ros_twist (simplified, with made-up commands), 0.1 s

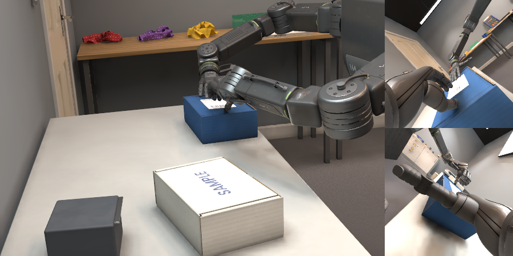R 441 -317 830, 8 36 -93, 18 91 37, 81, tips 103 1 27, 23 121 81, 4 131 83, -14 123 81, -32 104 71. L 464 -109 896, 1 -59 -81, -1 81 -59, 26, tips 12 -21 105, 17 -59 106, 4 -59 106, -10 -59 103, -23 -61 92. Base. Camera 804 1287 1270, -17 -94 -29, -98 20 -7

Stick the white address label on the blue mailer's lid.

right_twist: {linear: {x: 0.000, y: 0.000, z: 0.000}, angular: {x: 0.00, y: 0.00, z: 0.00}}
right_gripper: {position: 0.081}
right_thumb: {thumb_x: 0.000, thumb_y: 0.000, thumb_z: 0.000}
right_index: {index_x: -0.002, index_y: 0.015, index_z: -0.017}
right_middle: {middle_x: -0.008, middle_y: -0.021, middle_z: 0.022}
right_ring: {ring_x: 0.000, ring_y: 0.000, ring_z: 0.000}
right_little: {little_x: 0.000, little_y: 0.000, little_z: 0.000}
left_twist: {linear: {x: -0.001, y: 0.003, z: -0.001}, angular: {x: 0.00, y: 0.00, z: 0.00}}
left_gripper: {position: 0.027}
left_thumb: {thumb_x: 0.000, thumb_y: 0.000, thumb_z: 0.000}
left_index: {index_x: 0.000, index_y: 0.000, index_z: 0.000}
left_middle: {middle_x: 0.000, middle_y: 0.000, middle_z: 0.000}
left_ring: {ring_x: 0.000, ring_y: 0.000, ring_z: 0.000}
left_little: {little_x: 0.000, little_y: 0.000, little_z: 0.000}
cmd_vel: {linear: {x: 0.000, y: 0.000}, angular: {z: 0.00}}
